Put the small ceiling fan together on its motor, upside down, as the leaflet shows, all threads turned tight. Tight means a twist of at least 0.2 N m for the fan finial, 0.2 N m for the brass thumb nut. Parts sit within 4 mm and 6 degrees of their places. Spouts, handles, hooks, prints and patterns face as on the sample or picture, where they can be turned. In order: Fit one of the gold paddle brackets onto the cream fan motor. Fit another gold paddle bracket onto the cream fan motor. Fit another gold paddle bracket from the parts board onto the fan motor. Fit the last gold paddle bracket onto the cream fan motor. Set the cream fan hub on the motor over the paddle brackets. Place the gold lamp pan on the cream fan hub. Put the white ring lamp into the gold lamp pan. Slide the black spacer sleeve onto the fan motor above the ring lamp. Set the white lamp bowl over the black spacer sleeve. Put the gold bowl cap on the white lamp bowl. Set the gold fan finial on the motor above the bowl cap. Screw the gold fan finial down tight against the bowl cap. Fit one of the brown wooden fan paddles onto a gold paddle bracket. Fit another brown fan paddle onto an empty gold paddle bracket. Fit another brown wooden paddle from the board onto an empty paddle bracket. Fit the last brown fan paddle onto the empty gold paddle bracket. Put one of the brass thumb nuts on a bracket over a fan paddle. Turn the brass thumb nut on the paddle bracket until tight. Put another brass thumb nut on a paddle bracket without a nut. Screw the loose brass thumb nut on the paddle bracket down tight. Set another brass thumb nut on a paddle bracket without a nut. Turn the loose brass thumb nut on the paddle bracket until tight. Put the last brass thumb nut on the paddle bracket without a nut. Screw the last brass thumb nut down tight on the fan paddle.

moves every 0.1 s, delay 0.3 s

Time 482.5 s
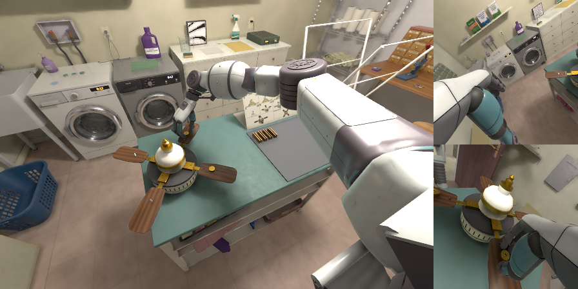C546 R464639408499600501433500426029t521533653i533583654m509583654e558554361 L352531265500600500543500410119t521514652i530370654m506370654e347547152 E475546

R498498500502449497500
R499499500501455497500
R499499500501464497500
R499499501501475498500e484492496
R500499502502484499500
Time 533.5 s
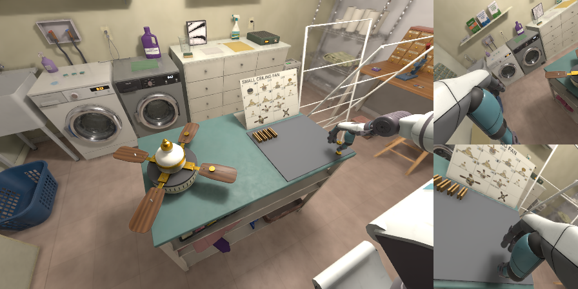C546 R657649393501600500489500599036t521530653i533586655m509586655e670540269 L352531265500600500543500410119t521514652i530370654m506370654e347547153 E475546

R505514500500496500500
R501511499
R499506500
hold
hold
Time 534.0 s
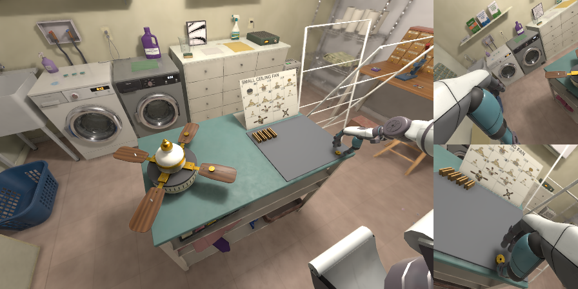C546 R667657393501600501474499597036t521530653i533586655m509586655e670546272 L352532265500600500543500410119t521514652i530370654m506370654e347547153 E475546

R500500500
R500502500
R500503501
R500504502
R501505502
R501506501
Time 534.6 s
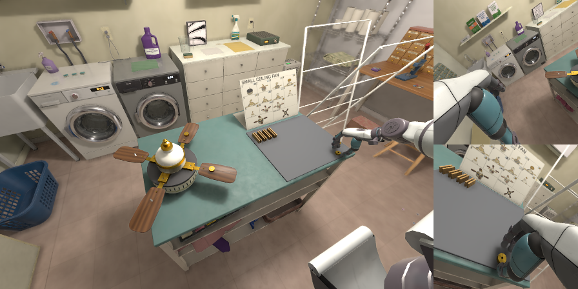C546 R666658393501600500474500597036t521530653i533586655m509586655e669546273 L352532265500600500543500410119t521514652i530370654m506370654e347547153 E475546

R500506500
R499506500
R500507499
R500506500
R500504500
